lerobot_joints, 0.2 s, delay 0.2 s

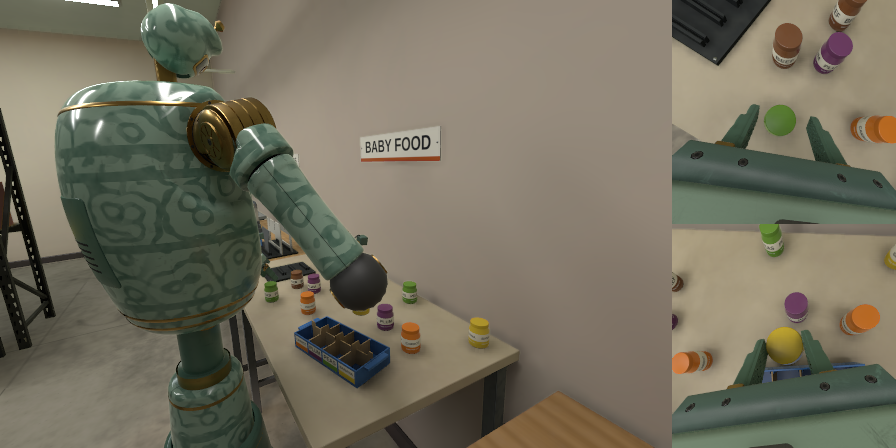R joints 14 40 -52 118 30 -85 -96, 394 -185 1003, 58 4 -82, 4 -100 -2, 46. L joints 30 54 -80 113 21 -69 -78, 373 246 953, 57 0 -82, 0 -100 0, 64. Torso joints 549. Base. Camera -264 -731 1388, 71 68 -21, 68 -73 -5
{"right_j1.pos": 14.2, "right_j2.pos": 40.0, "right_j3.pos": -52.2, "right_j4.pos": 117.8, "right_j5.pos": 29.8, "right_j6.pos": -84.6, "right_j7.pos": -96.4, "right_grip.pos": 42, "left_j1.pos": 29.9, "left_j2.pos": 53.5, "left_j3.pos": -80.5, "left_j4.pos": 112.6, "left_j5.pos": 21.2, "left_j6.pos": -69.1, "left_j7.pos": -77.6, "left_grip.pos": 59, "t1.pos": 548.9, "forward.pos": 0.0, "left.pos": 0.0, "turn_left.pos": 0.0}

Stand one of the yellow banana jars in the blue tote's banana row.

{"right_j1.pos": 0.6, "right_j2.pos": 53.3, "right_j3.pos": -46.7, "right_j4.pos": 127.2, "right_j5.pos": 24.3, "right_j6.pos": -81.9, "right_j7.pos": -85.7, "right_grip.pos": 33, "left_j1.pos": 29.9, "left_j2.pos": 53.5, "left_j3.pos": -80.5, "left_j4.pos": 112.5, "left_j5.pos": 21.2, "left_j6.pos": -69.1, "left_j7.pos": -77.6, "left_grip.pos": 59, "t1.pos": 549.3, "forward.pos": 0.0, "left.pos": 0.0, "turn_left.pos": 0.0}
